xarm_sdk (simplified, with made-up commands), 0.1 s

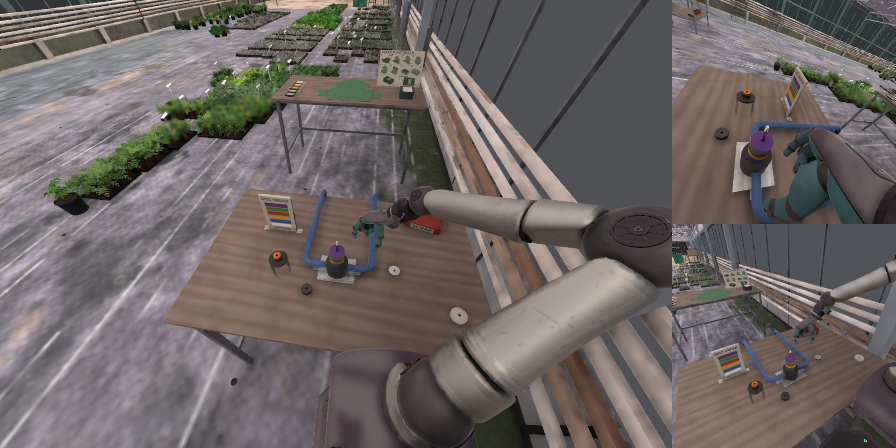R 471 100 189, -22 15 -96, 56 83 0, 42, tips 15 8 124, 15 85 125, 6 43 74, -10 40 66, -21 39 60. Base. Camera 20 159 778, 66 5 -75, 8 -100 0
arm.set_servo_cartesian([470.7, 100.5, 188.7, 179.9, -15.7, 145.6])
arm.set_gripper_position(369)
arm.move_thumb(15.5, 7.5, 124.4)
arm.move_index(15.1, 85.3, 125.4)
arm.move_middle(6.5, 43.1, 73.7)
arm.move_ring(-9.9, 40.1, 66.4)
arm.move_little(-21.5, 38.9, 60.1)
base.move(0.0, 0.0, 0.0)

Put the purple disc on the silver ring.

arm.set_servo_cartesian([467.9, 165.4, 213.4, 180.0, -15.7, 152.5])
arm.move_thumb(15.4, 7.2, 124.4)
arm.move_index(15.2, 85.5, 125.4)
arm.move_middle(6.5, 42.9, 73.1)
arm.move_ring(-10.7, 40.1, 66.0)
arm.move_little(-21.3, 38.8, 60.2)
base.move(-0.1, 0.1, 0.0)
